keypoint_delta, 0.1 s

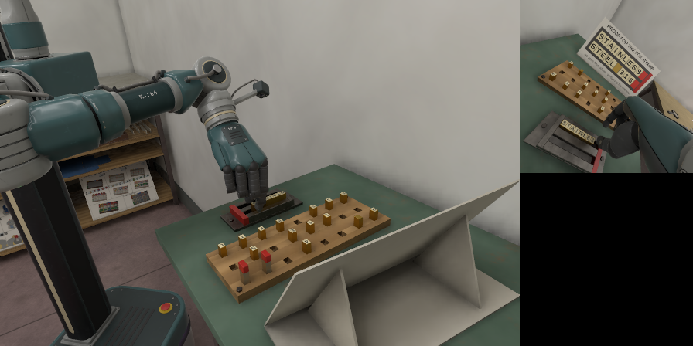R -37 301 528, 1 100 -3, 50 -3 -86, 9, tips 15 31 125, 15 64 126, 6 45 71, -10 41 63, -22 40 57. Camera 353, -4 43 90, 100 9 0

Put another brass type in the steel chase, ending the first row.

R499497455497499507502500499t500500500i500499499m500500501r500500502l500500501
